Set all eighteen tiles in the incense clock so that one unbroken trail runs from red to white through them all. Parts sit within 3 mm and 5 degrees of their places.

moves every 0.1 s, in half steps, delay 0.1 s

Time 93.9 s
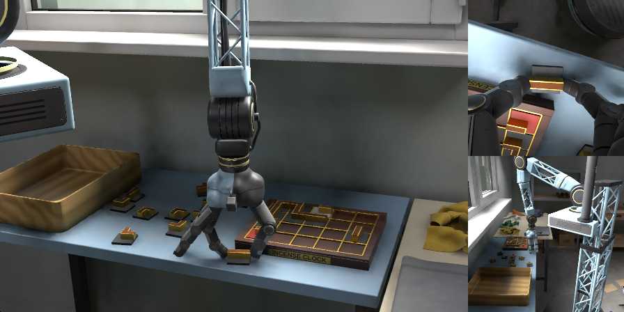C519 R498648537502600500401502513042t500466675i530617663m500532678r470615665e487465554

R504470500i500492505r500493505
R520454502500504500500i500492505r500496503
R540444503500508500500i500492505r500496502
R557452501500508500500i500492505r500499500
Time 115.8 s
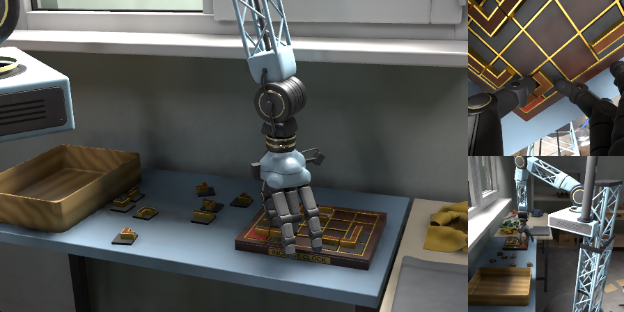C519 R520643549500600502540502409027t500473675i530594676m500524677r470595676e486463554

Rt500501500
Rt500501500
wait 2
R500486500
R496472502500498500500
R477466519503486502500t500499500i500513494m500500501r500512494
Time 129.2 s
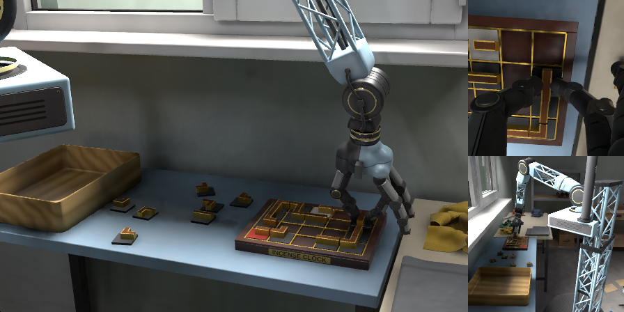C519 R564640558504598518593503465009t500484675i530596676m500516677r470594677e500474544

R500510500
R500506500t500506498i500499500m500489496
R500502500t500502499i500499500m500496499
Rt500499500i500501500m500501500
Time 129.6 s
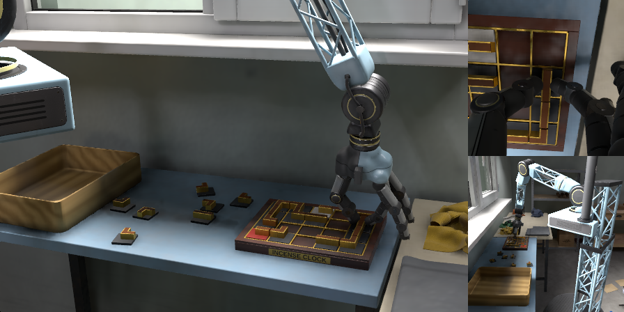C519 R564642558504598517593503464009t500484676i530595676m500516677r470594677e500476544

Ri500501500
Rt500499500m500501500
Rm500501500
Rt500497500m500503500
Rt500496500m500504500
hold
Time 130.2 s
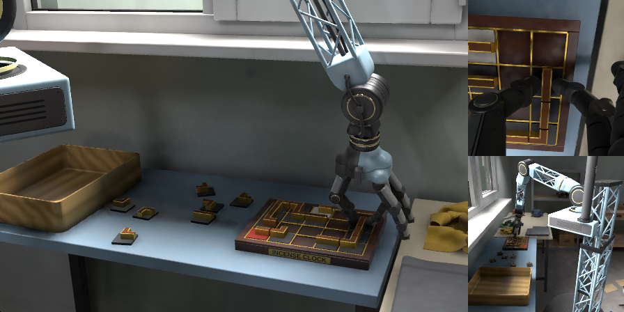C519 R564642558504598518593503464015t500481676i530596676m500519678r470594677e500476544

Rt500497500i500508496m500502500r500509496
hold
Rr500507496
hold
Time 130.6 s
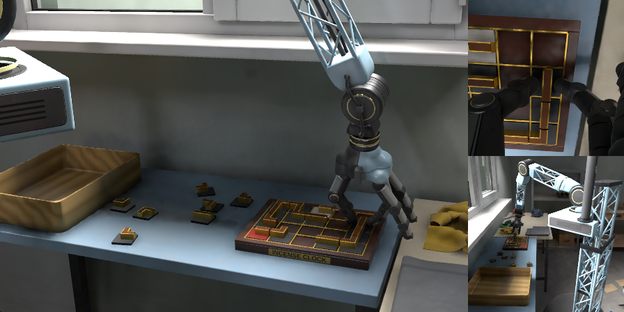C519 R564642558504598518593503464020t500477676i530602673m500521678r470602674e500476544

hold
R500486500
R495474501
R475470511i500509494r500509495
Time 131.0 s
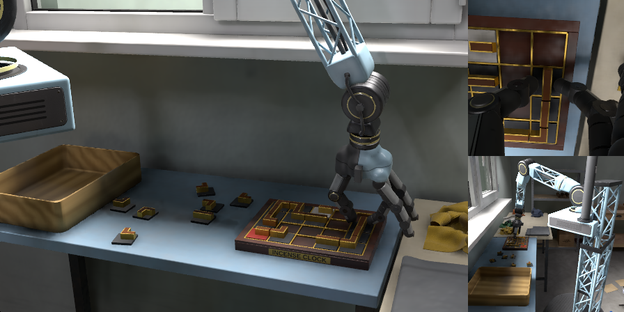C519 R564640558504598518593503464021t500477676i530604673m500521678r470603672e500475544

R451474524t500498500i500513491m500501500r500514491e468466523
R425480541t500494500i500513491m500505500r500517488e458460531
R401488553498500499500t500491500i500513490m500508500r500513490e457458530
R393492555i500509492r500509493e457460526
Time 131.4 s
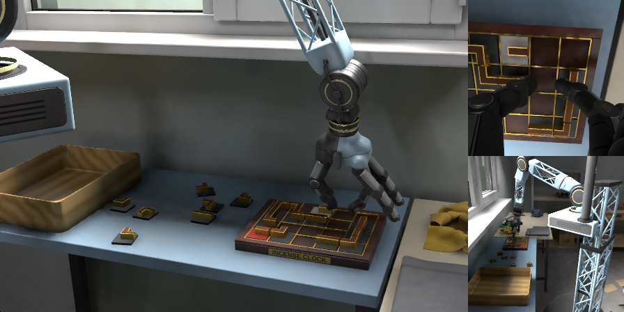C519 R552636565504598518593502464026t500475676i530616664m500524678r470617663e494467547

R393494555i500507494r500505496
R393498555498500499500r500503498
R392498557
R390500556r500501499
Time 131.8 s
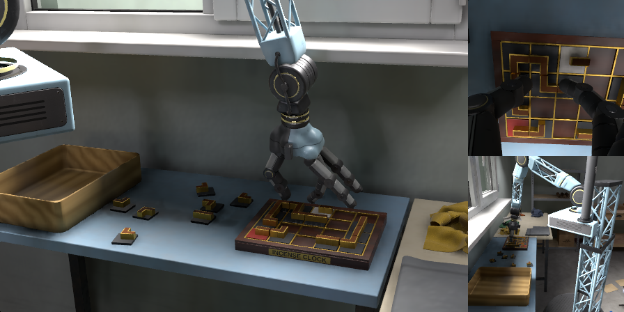C519 R529635577506598516593500464037t500468676i530624657m500529678r470624657e486459552

R393502555500500500500
R393506555
R393510555500498500500
R393516555498498499500
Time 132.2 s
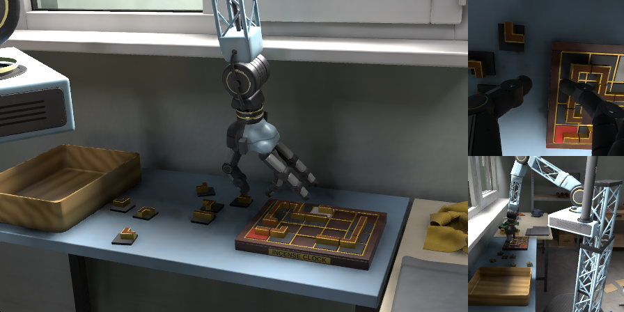C519 R506635589507598516593500464038t500468676i530625657m500529678r470624657e481456554

R397520553e519524499
R410520547500500500500e525530496
R429518535e516528505
R449512528e503520511
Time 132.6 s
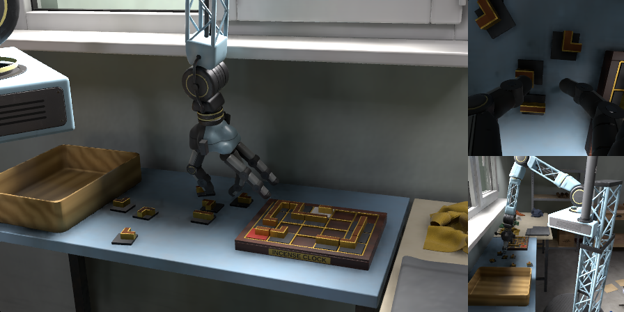C519 R485639600508599515593498464038t500468676i530625657m500529678r470625657e483460555

R466508519e502514508
R485502510e501506503
R496500502e503502499
R500500500501500498500e500500500
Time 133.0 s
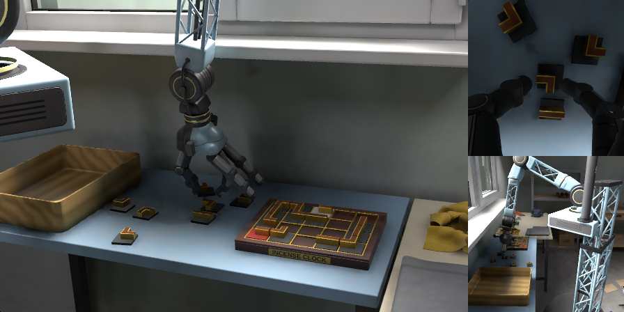C519 R479641603507599515593498464038t500468676i530624657m500529678r470625657e483463557

Re501500498
R501500498500500500500
hold
hold
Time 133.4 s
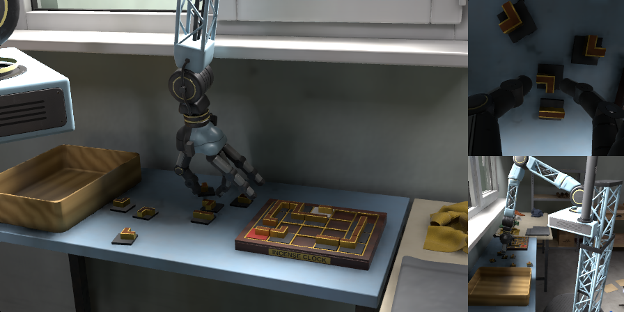C519 R479641603508598516593498464038t500468676i530624657m500529678r470625657e483463557

R500510500
R501520498
R501528498
R500526500
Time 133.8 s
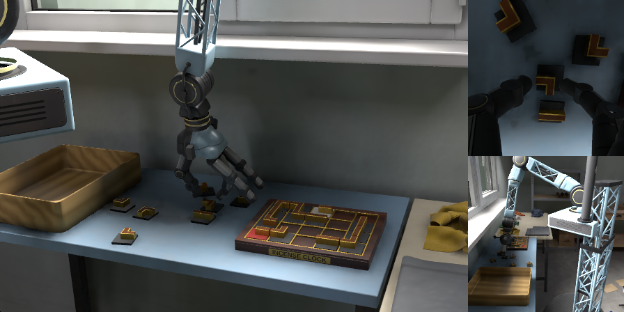C519 R479644603508598515593498464038t500468676i530624657m500529678r470625657e484465557

R498520499
R498512499t500502500m500499500
Rt500505500m500495500
hold
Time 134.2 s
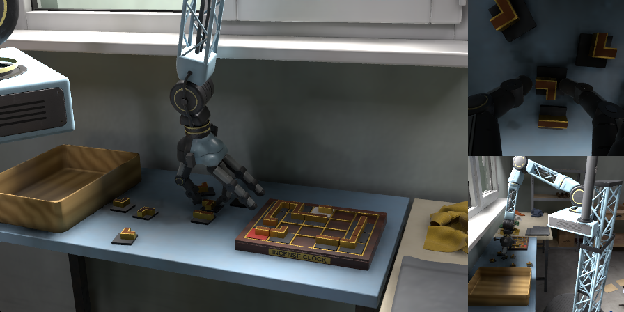C519 R479648603508598516593498464037t500469676i530624657m500529678r470625657e487470557

R500500500t500505500
R500500500500502500500t500505500m500495500
Rt500502500
R500500500500500500500m500498499
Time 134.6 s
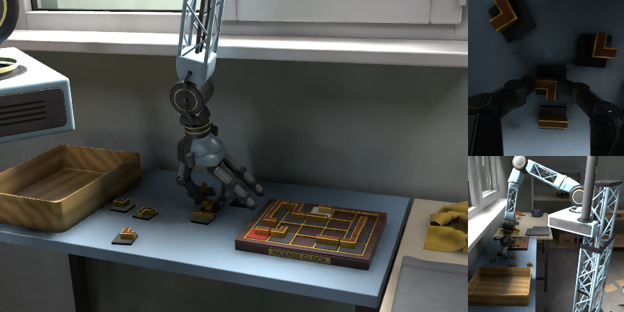C519 R479648603508598515593498463028t500473676i530624657m500525678r470625657e488470557

Rt500505498i500497503m500493497r500497503
Rt500509497i500493506m500488496r500493506
Rt500510496m500486495
Rt500510497i500492506m500486496r500492506
R501498498i500492506r500492506
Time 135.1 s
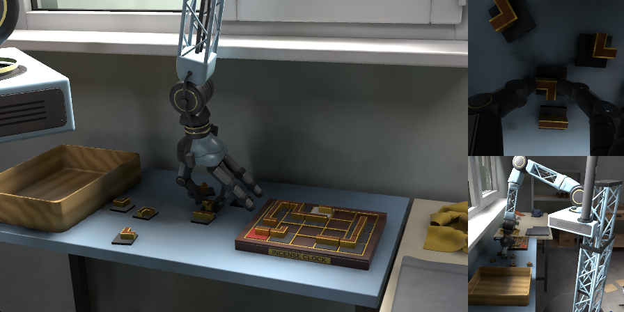C519 R479648603508598515593498464026t500474676i530619662m500524677r470619662e487470557

R501486498i500492506r500492506
R504474498i500492505m500485495r500492505
R519464488i500492505r500492505
R539464474i500492505r500492505
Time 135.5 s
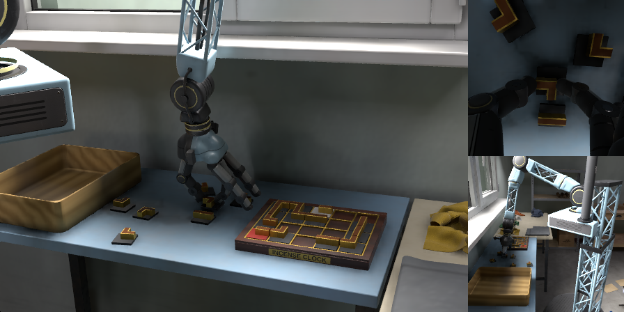C519 R480645603508598516593498464026t500475675i530611668m500524678r470611668e486467557

R569468457i500492505r500492505
R590476442i500492504r500492504
R600480436
R603482435
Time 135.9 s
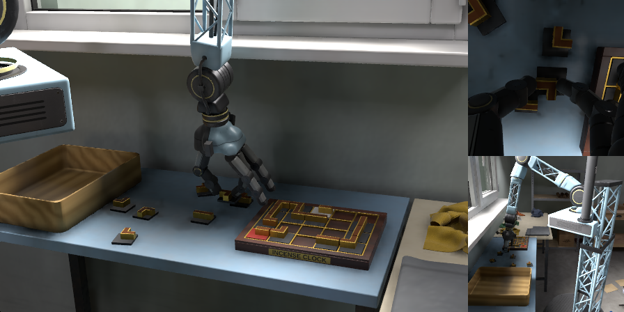C519 R493638594508598516593498464026t500475676i530601674m500524678r470601674e486459551

R603484440i500497501r500496502
R605488444
R609490453
R614494460e492518525
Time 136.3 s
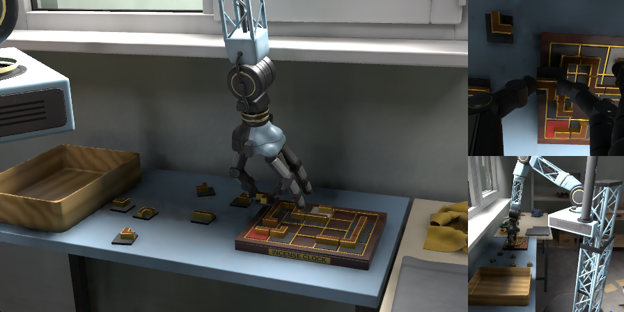C519 R515635581508598516593499464026t500475676i530596676m500524678r470596676e486456549

R615498470e500532528
R616502476e510542522
R619504479499502497500
R616506480
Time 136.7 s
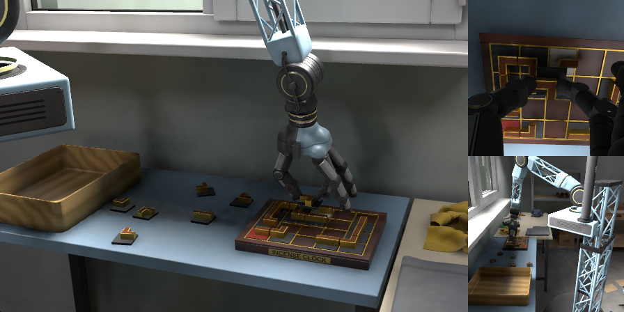C519 R540634574507598516593499464026t500475676i530596676m500524678r470595677e486462554

R602504484
R584502487
R558502492
R535502495
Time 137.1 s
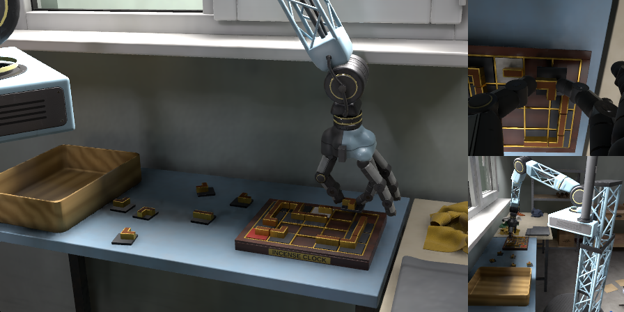C519 R562635571508599515593498463026t500475676i530596676m500524678r470595677e491472554

R517500498
R505498499
hold
hold
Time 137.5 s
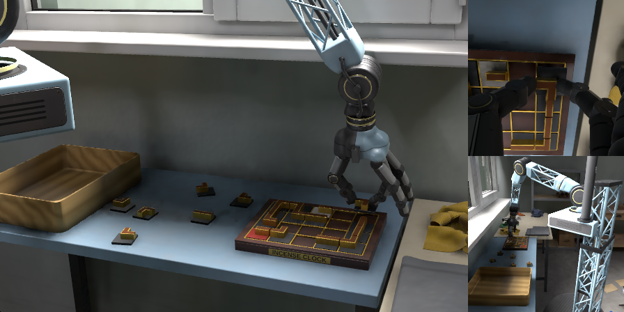C519 R567636570508598515593498463026t500475676i530596676m500524678r470595677e493474554

R500508500498500499500
R499516502497498498500
R499522502
R499522502
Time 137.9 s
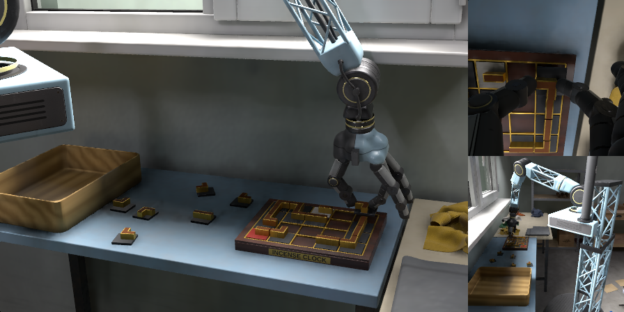C519 R566638570509599514593497464026t500475676i530596676m500524678r470595677e492475555

R500520500
R500514500
R500510500
R500506500t500506498i500499500m500489496
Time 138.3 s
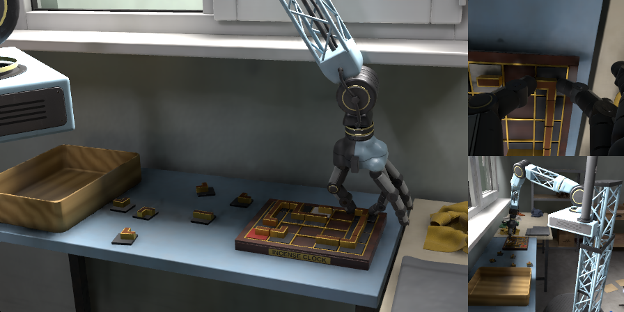C519 R567642570509599514593496464026t500475676i530596676m500524678r470595677e494479555

Rt500502499m500496499
Rt500499500i500501500m500501500
Ri500501500
Rt500499500m500501500
Rt500499500m500501500
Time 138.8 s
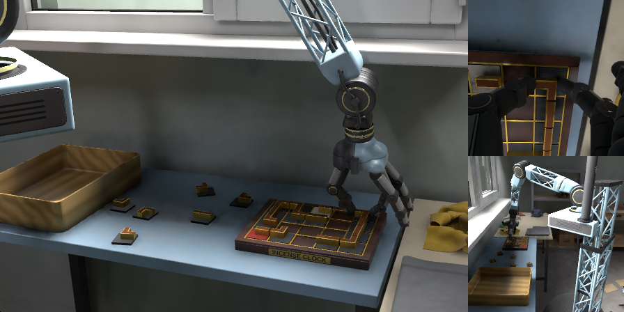C519 R567642570509599514593496464029t500473676i530596676m500526678r470595677e494479555

Rt500497500m500503500
Rt500495500m500504500
Rt500496500i500503498m500503500r500504498
Ri500516491r500516491
Ri500520489r500520488
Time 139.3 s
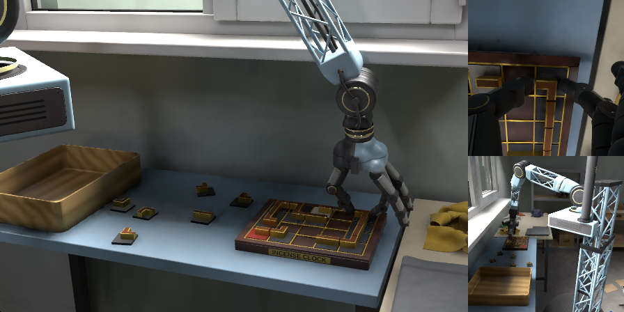C519 R567642570509599514593496464036t500470676i530596676m500529678r470595676e494479555

Rt500499500i500519488r500520487
Ri500514489r500515489
Ri500506495r500511492
Ri500505496r500507494
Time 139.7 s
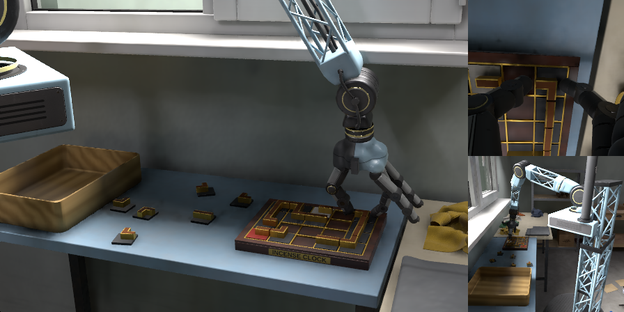C519 R567642570509599514593496464038t500468676i530616665m500529678r470617663e494479555

R498498499i500504497r500504497
R498486499i500505496r500501499
R496474500i500505496r500504497
R470470499497494501500i500505496r500502498e479468508
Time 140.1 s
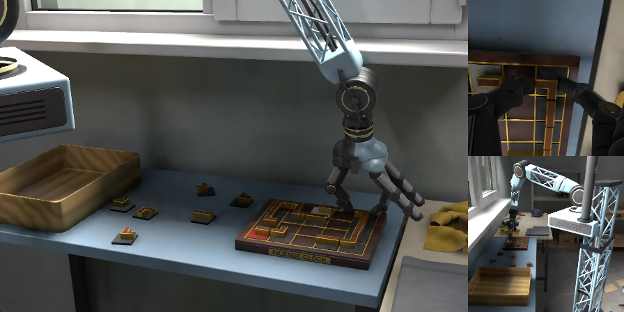C519 R566641570509599514593496464038t500468676i530620661m500529678r470623659e494478555

R438474496496486500500t500502500m500498500e473454507
R404482494496480500500t500501500e468442502
R381488493495476501500t500504499i500499500m500493498r500498502e471440494
R371494491493472500500t500502500i500501498m500498500r500500499e473444491
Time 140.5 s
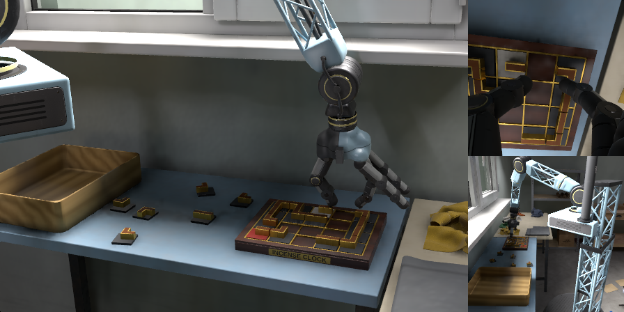C519 R554636570509599513596495472036t500469676i530623658m500528678r470624657e489469555

R370494493493472500500t500503499i500501499m500496499r500499501
R368496492494472503500t500500501i500505496m500501501r500501499
R371498491494472503500t500501500i500505496m500497500r500501500
R371500491494474503500i500505496m500502501r500501499
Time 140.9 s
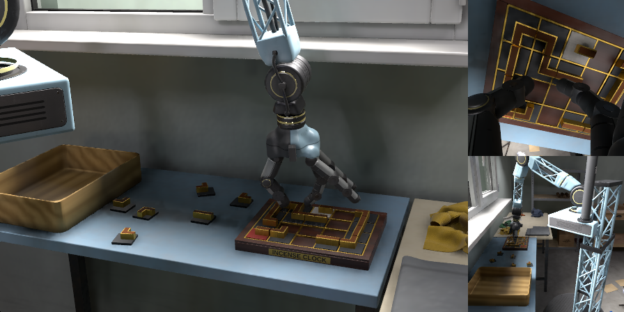C519 R526635568507599510600494492030t500471675i530620661m500525677r470624657e484457551

R370500493494474503500m500501500
R368500492494472503500i500501499
R370500493494472503500r500503497
R371504491495472504500
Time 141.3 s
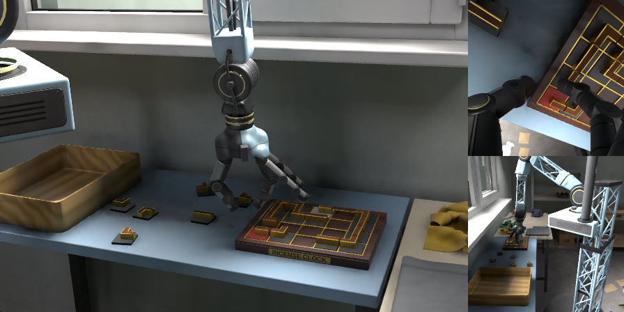C519 R498635566504600506599495513031t500471676i530625657m500526678r470622659e483451548

R369508490495472504500
R371510491495472504500e495514520
R370512493495474504500e491522532
R371518494495474504500e486532543
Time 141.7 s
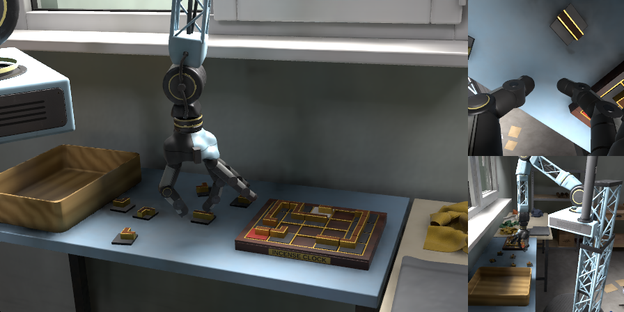C519 R471636565502600503594497533031t500472676i530625657m500526678r470623659e482452550

R375520491495474504500e482538550
R390518493495476504500e480536549
R411514494498480503500e479532543
R438510496498486503500e482522531
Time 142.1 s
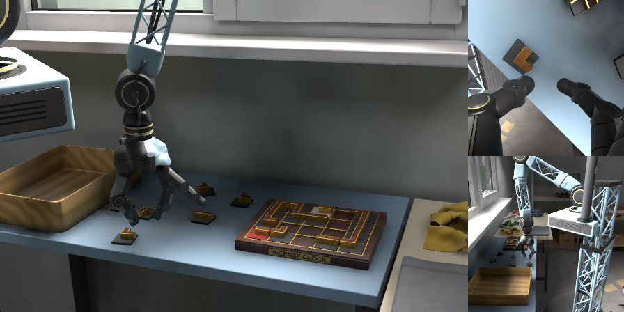C519 R444639563499600500586501551031t500472676i530625657m500526678r470623659e478459560

R460506497499492502500e488514521
R482502499
hold
R500500500499500502500
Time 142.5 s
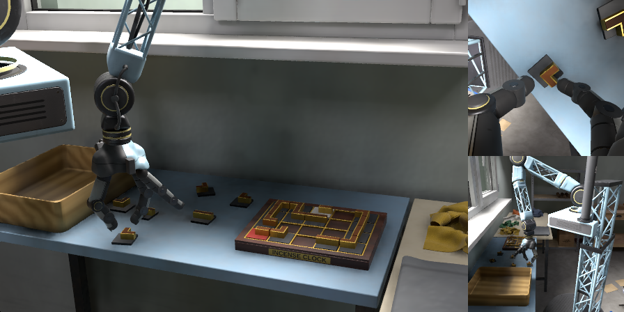C519 R435641563499600499582502557031t500472676i530625657m500526678r470623659e475463565

hold
R500500500
R500502500
R502510501
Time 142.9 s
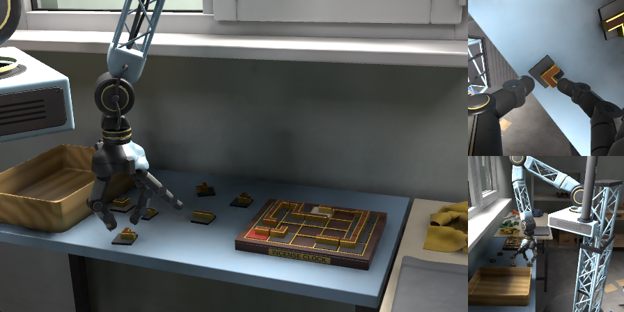C519 R435641563498600498582503557031t500472676i530625657m500526678r470623659e475463566

R501520503
R501526503
R500526500
R500520500
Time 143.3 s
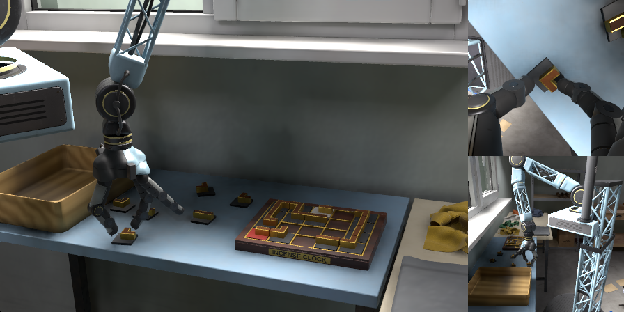C519 R435645563498600498582503557031t500472676i530625657m500526678r470623659e476467567

R500512500t500501500m500499500r500502498
R500504500500498500500t500504500m500496500
hold
R500502500500500500500t500504500m500496500
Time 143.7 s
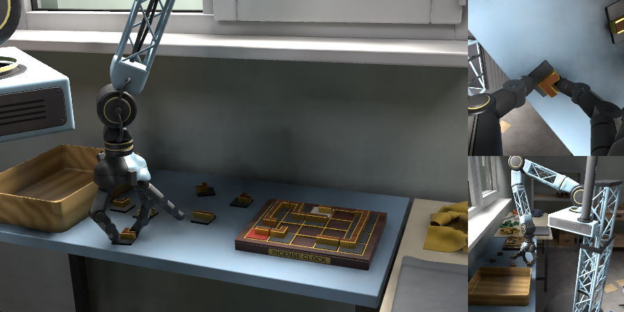C519 R435648563498600498582503557030t500472676i530625657m500525678r470622659e477470568

Rt500504500m500496500
Rt500504500m500496500
Rt500499500
Rt500501500i500499501m500498500
Rt500505498i500496503m500493497r500501499
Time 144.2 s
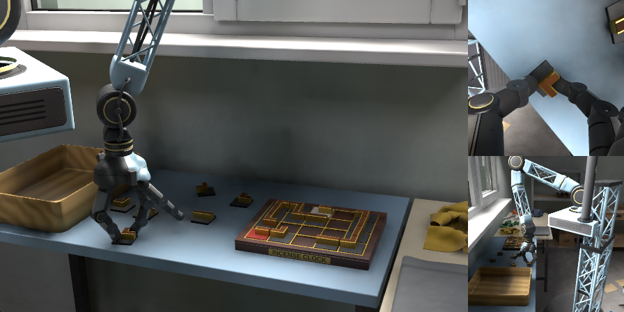C519 R435648563498600498582502557022t500476676i530625657m500521678r470622660e478470568

Rt500509497i500493506m500488496r500496503
Rt500510496i500493506m500487495r500493506
R500498500t500508498i500492506m500489497r500492506
R500486500i500492506r500494504
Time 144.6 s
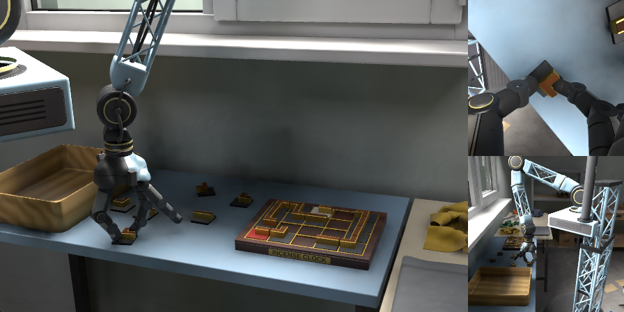C519 R435648563498600498582503557019t500477675i530619662m500520677r470615665e478471568

R503472499500498500500i500492506r500495503
R517464498501484498500t500508498i500492505m500488496r500494504
R534462497502466501500t500509497i500492505m500486495r500493504
R556466496502446501500i500492505r500493504
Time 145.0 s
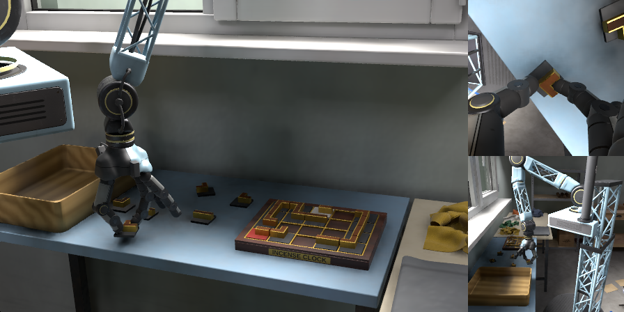C519 R437642563498600499577502564019t500478676i530609669m500520678r470608670e475464567

R571474498503432499500i500492505
R578480497501424498500i500493504r500495502
R581482497501424498500
R580484498501426498500i500498501r500495502
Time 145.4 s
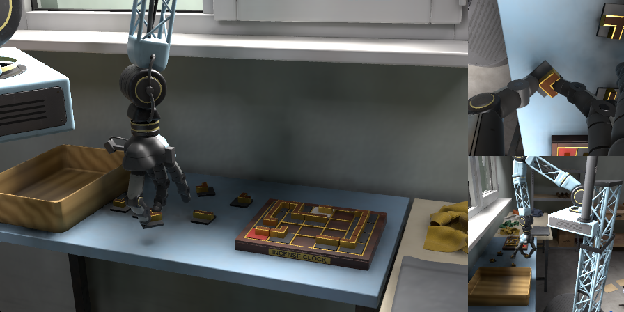C519 R452637562499600500536501593019t500478676i530600674m500520677r470601674e469454564

R581486497501426498500i500499500r500495502
R579490496499426497500
R581494497499426497500
R580496498501426498500i500497501
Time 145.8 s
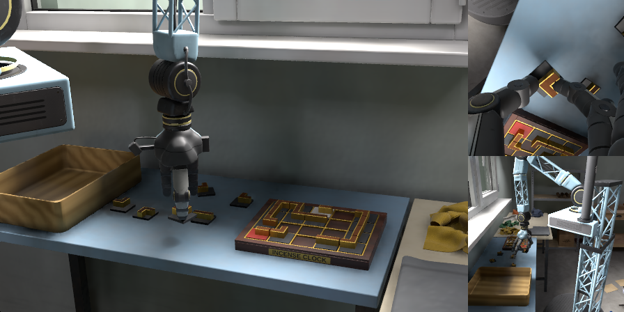C519 R469634562499600500481500598019t500478676i530598675m500520677r470596676e469449560

R581498497501426498500
R581500497501426498500
R580500498499426497500
R581500497499426497500
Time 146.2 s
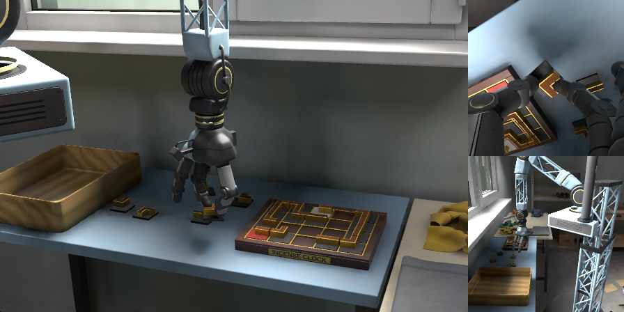C519 R486634561500600500431500573019t500478676i530596676m500520677r470595676e477449554

R581502497501426498500
R581504497501426498500
R581504497501426498500e550516446
R580504498501426498500
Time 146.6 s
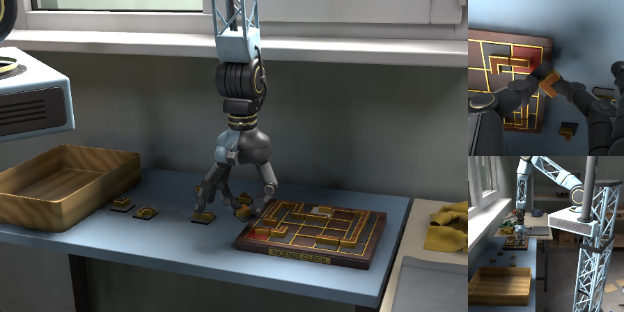C519 R504635560501600500403501525019t500478676i530596676m500520677r470595676e487452544

R578504497500426496500
R569504497500436496500
R555504498501448498500
R539502500501464498500
